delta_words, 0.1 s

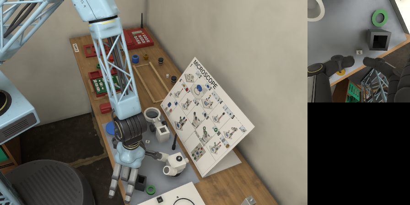R -41 887 490, 0 100 2, -30 2 -96, 18, tips 0 -22 158, 30 123 159, 0 20 160, -30 122 159. Base. Camera 933, 4 72 69, 100 -5 0

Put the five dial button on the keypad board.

R right 0 tipaway 0 open 1t500500500i500502498m500500500r500503497
